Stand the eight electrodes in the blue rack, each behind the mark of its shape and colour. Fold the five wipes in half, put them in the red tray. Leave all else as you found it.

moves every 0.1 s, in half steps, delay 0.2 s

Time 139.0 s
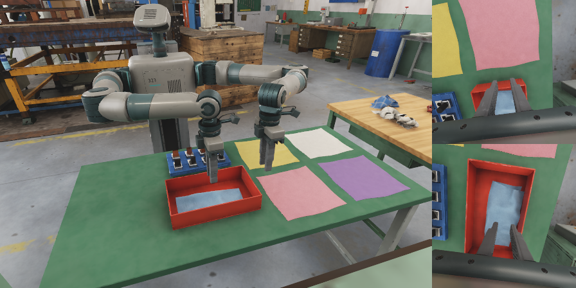C531 R500628412500600500529500404030e412564424 L547628426500600500529499404031e582568502

B491568500
B491566500
B492563499
B492558500
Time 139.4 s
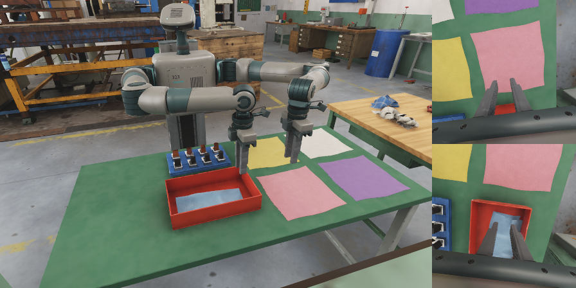C531 R525628424500600500529500404030e438564435 L573628438500600499529499404031e607568513

B493551500
B494542500
B496533500
B497522500
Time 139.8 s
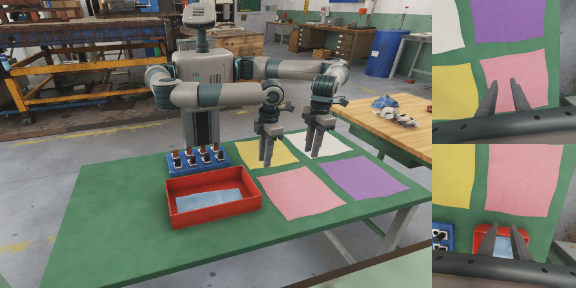C531 R547628433499600500529500404030e460564446 L594628448500600499529500404031e629568523

B499510500
hold
hold
hold
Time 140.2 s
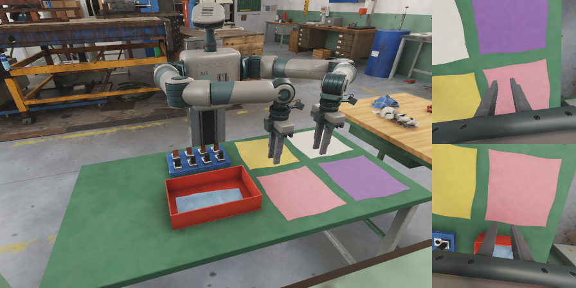C531 R554628437499600500529500404030e469564450 L601628451500600499529499404031e639568527

hold
hold
hold
hold
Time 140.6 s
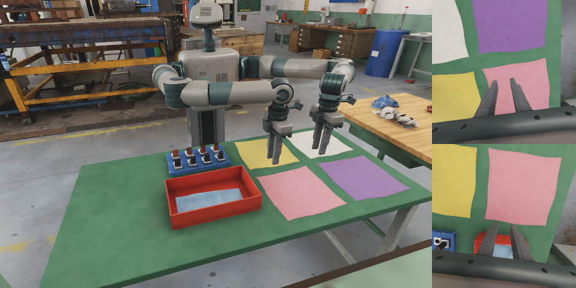C531 R553628436500600500528500404030e469564450 L601628451500600500529500404031e638568527

hold
R500504496 L498504496
R503512488500498500506 L501512488498498500506
R508530473 L504528472
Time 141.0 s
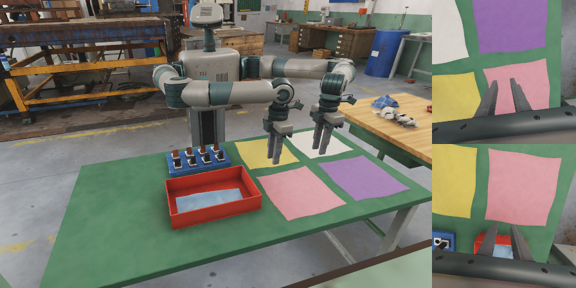C531 R553628436500600500528500404030e469564450 L601628451500600500529500404031e639568527

R512546457500496500507 L505544456500496500507
R515562443 L507562444
R514574435498496500503 L506576438500496500503
R515584441 L507584444500496498500
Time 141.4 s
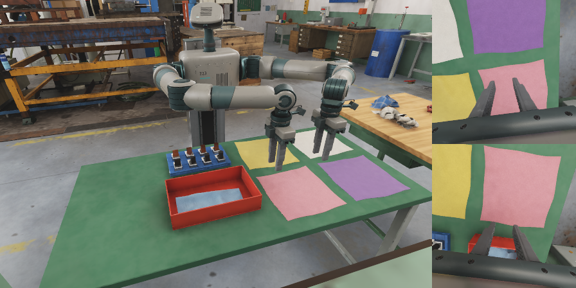C531 R555633432500600500530500405043e471567450 L602633446500600499530499405043e637570525

R513588453 L505588456
R506584470498498498500 L502584470e476540473
R503578482 L501576482
R498564492 L498564492
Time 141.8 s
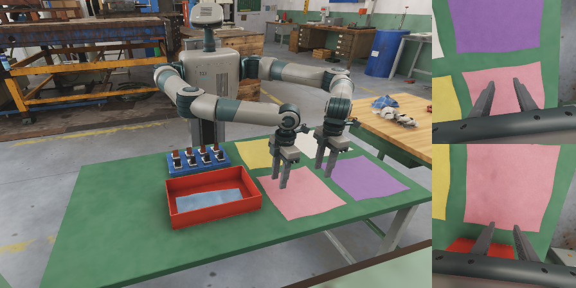C531 R558646423499600500531501405046e477574452 L603647437500600500532500405046e632576518

R498552498 L498550498
R498538500500500500500 L498536500
R498524502 L498522500
R498514502 L498512502
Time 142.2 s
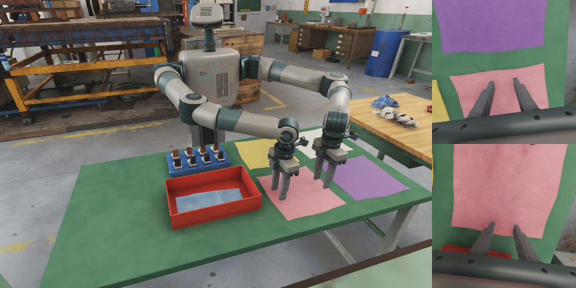C531 R558657421500600500532500405046e479581453 L603657435500600500532500405046e631581516

L498504502
hold
hold
hold
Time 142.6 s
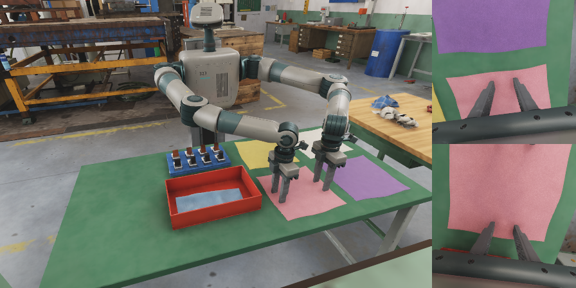C531 R558660421500600500532500405046e480583454 L603659435500600500532499405046e630583516

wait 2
R498502502 L498504502
R498508502 L498512502
R496512502 L498514502
R496512502 L498512500
R496510502 L498510500
hold
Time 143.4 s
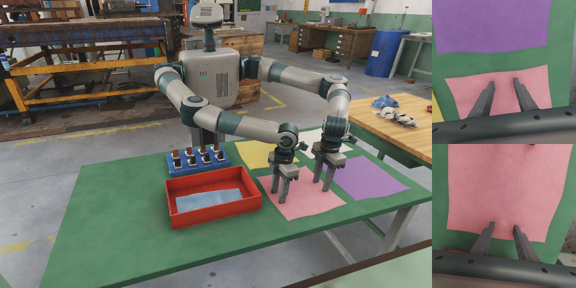C531 R558661421500600500532500405046e480584454 L603661436500600500532500405046e630584516

R496508502 L498508500
L498506500
R496506502
hold
